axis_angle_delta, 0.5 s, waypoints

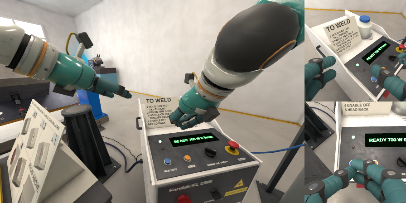R 471 -91 896, 54 13 -83, 23 -97 0, 0, tips 0 -6 144, 12 2 146, -12 3 146. L 480 95 990, 70 -49 -52, -57 -82 0, 53, tips 0 32 145, 12 -38 146, -12 -37 147. Base. Head 0 20. Camera 201 0 1065, 94 0 -34, 0 -100 0

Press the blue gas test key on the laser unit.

right position: 0.0 1.5 -6.0; rotation: -0.02 0.96 0.27 0.9; gripper: 0.0; thumb: 0.0 0.0 0.0; index: 0.0 0.0 0.0; middle: 0.0 -0.1 0.0
left position: 0.0 -0.1 -0.1; rotation: -0.59 0.70 -0.39 0.1; gripper: 5.3; thumb: 0.0 0.0 0.1; index: 0.0 0.0 0.0; middle: 0.0 0.0 -0.1
base: 0.0 0.0 0.0
